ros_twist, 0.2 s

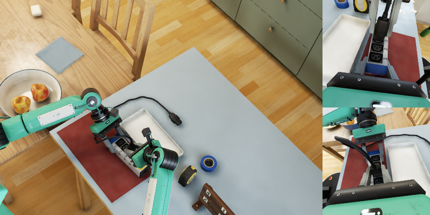R 652 -13 81, 5 73 -68, 100 -7 0, 30. L 652 53 24, -5 -72 -69, -100 7 0, 50. Camera -17 -537 1656, 47 30 -83, 66 -75 10

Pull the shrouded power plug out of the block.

right_twist: {linear: {x: 0.000, y: 0.000, z: -0.025}, angular: {x: 0.00, y: 0.00, z: 0.00}}
right_gripper: {position: 0.020}
left_twist: {linear: {x: 0.000, y: 0.000, z: 0.000}, angular: {x: 0.00, y: 0.00, z: 0.00}}
left_gripper: {position: 0.040}
